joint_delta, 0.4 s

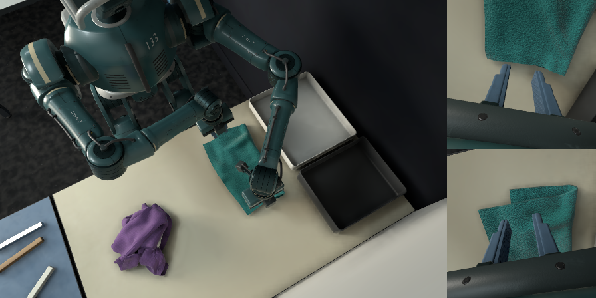R joints 91 -8 -101 96 -93 71 -75, 301 155 832, 0 14 -99, 0 99 14, 31. L joints 89 25 -100 70 90 -83 -134, 565 161 831, 0 7 -100, -2 100 7, 31. Torso joints 318. Base. Camera 747 -44 1807, -36 17 -92, 47 88 -2

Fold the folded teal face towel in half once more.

R500558473570485498493500 L484429497463481495564500 B500500500
